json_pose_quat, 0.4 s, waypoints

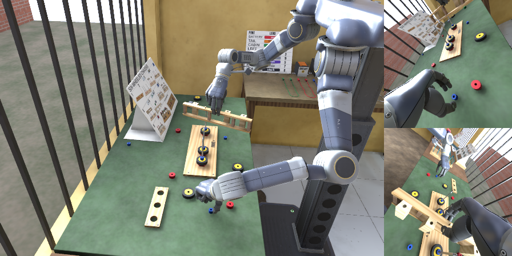R 412 -41 179, 1 2 -100, 35 94 2, 15, tips 15 31 124, 23 61 125, 7 61 125, -10 43 56, -22 41 51. L 415 366 39, 3 -4 -100, -50 86 -5, 34, tips 15 -22 124, 24 -71 125, 6 -71 125, -10 -40 66, -21 -39 60. Base. Camera 424 1051 776, 8 -84 -53, -99 -10 1
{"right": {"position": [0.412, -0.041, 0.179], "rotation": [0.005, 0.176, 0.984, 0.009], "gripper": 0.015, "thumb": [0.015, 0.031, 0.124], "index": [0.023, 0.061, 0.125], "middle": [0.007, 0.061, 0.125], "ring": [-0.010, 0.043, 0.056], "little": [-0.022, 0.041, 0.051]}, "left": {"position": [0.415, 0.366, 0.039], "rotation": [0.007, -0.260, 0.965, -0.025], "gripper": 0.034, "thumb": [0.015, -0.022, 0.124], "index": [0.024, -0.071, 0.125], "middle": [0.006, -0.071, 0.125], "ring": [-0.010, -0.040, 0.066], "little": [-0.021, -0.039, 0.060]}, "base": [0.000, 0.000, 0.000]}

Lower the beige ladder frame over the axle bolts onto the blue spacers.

{"right": {"position": [0.440, -0.020, 0.202], "rotation": [0.007, 0.400, 0.916, 0.010], "gripper": 0.000, "thumb": [0.018, 0.053, 0.116], "index": [0.022, 0.049, 0.121], "middle": [0.006, 0.051, 0.120], "little": [-0.021, 0.041, 0.051]}, "left": {"position": [0.415, 0.366, 0.038], "index": [0.024, -0.072, 0.125], "middle": [0.006, -0.070, 0.125]}}
